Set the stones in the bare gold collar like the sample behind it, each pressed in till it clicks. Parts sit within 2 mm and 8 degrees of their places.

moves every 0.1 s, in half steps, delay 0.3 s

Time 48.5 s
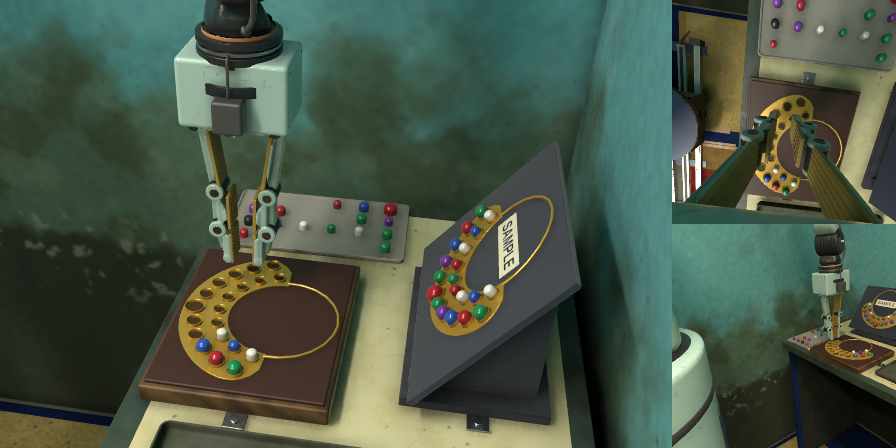C534 R479638450500600499599500485022e429447437

R517516597
R515532589
R510544566
R505542540
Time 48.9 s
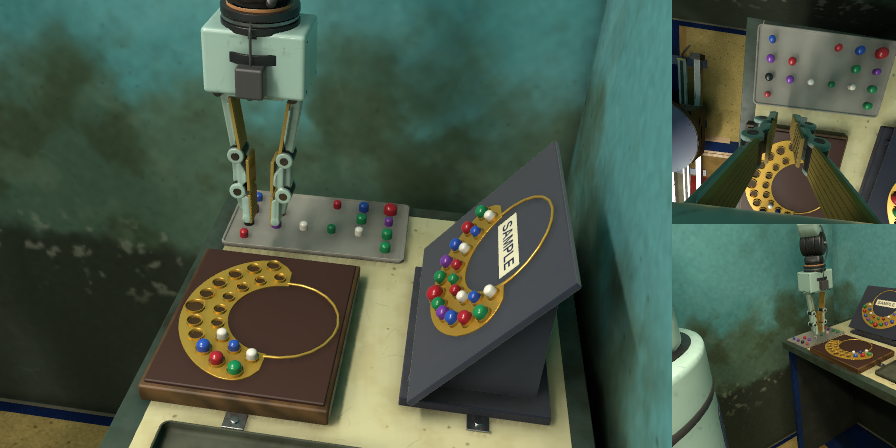C534 R482638469500600499599500484022e427452452

R502526516
hold
hold
hold
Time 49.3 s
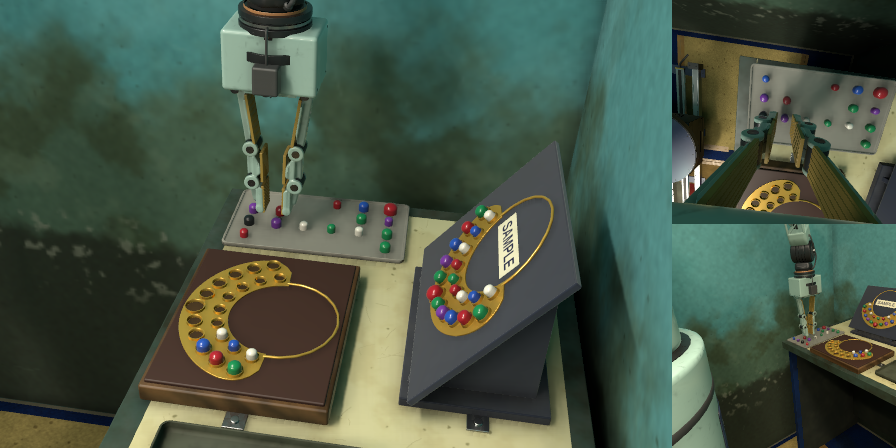C534 R485645486499600498599501485022e429461462

R502514499
R502524499
R501524498
R500512500
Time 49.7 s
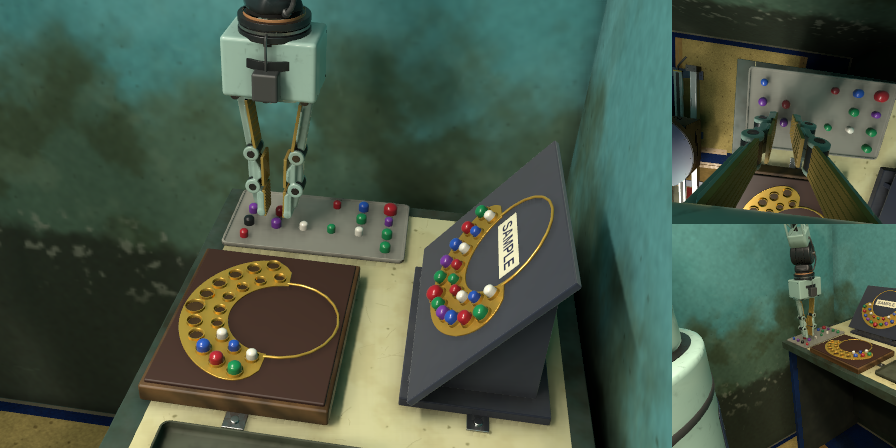C534 R485647487500600500599500485022e429462462

R500504500
hold
hold
R500498500500500500477
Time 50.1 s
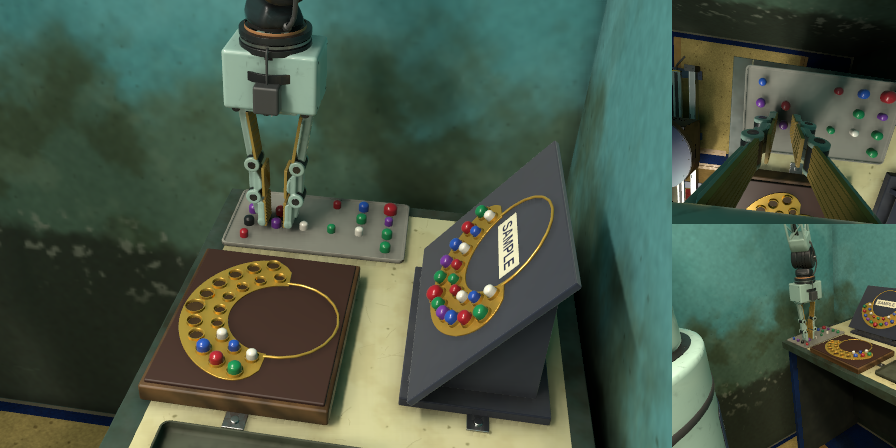C534 R485651487500600500599500485022e430465462

hold
R500500500
hold
hold
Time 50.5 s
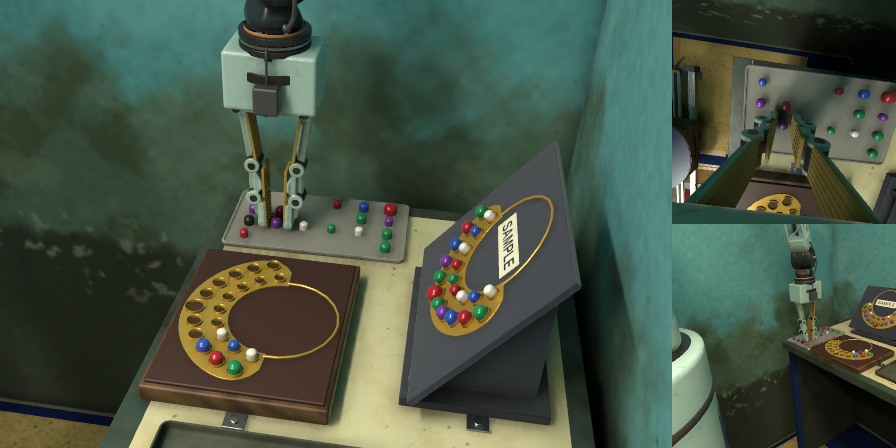C534 R485651487500600500599500485022e430465462

hold
R500496500
R500472500
R499446496
R492438473
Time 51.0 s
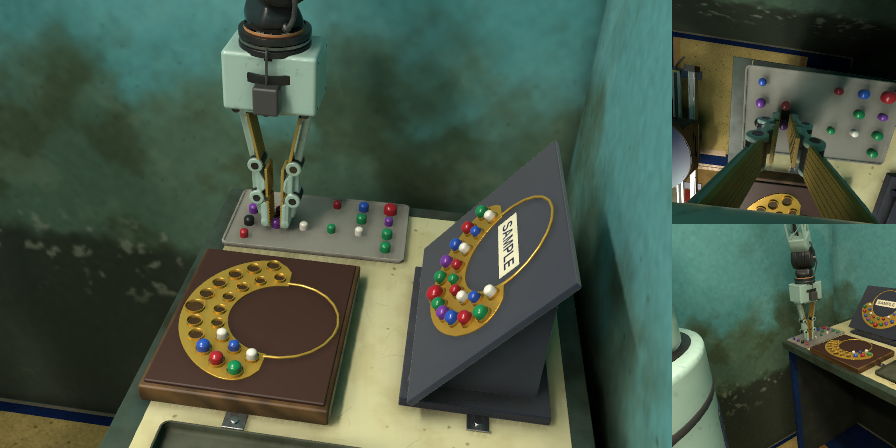C534 R485651487500600500599500485013e430465462

R485452446
R479472421
R475486405
R473498399
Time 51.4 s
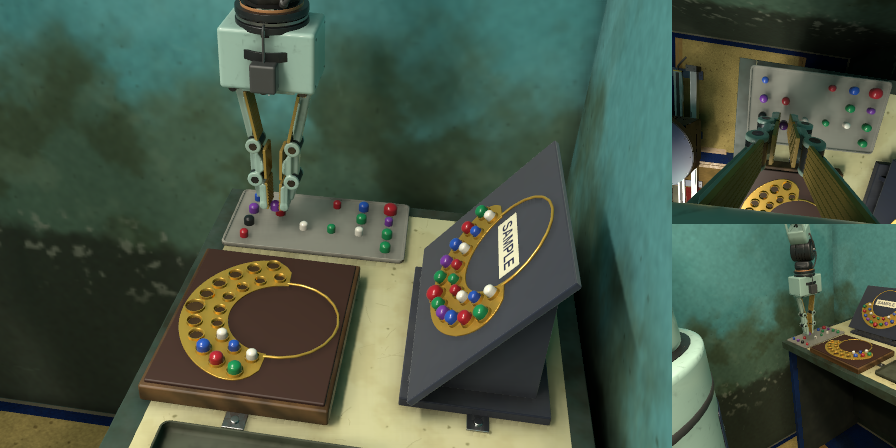C534 R485644486501600500599499485013e427457459

R472498402
R472498402
R472500402
R471502400
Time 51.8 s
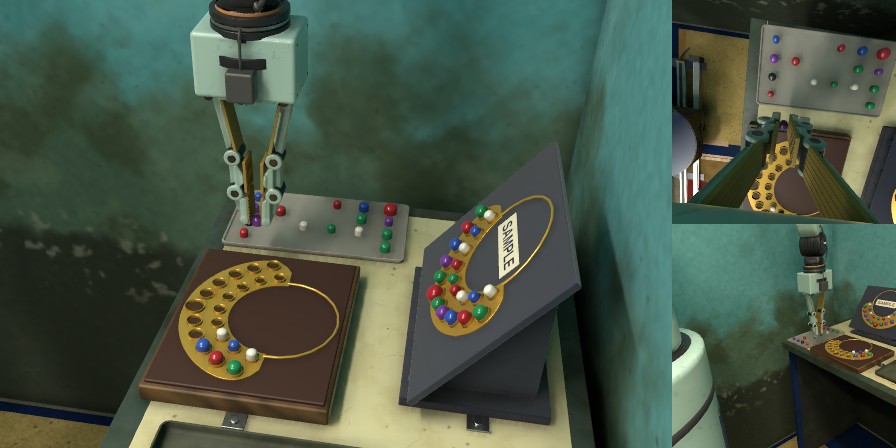C534 R480638469501600501599499485013e427449447

R471502400
R474504401
R473506406
R478510423
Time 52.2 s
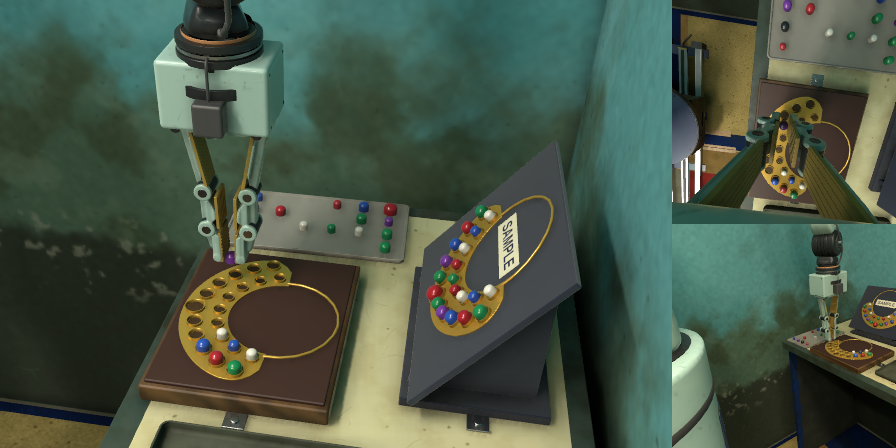C534 R474638448501600501599499485013e429445433

R485514446
R492510473
hold
hold
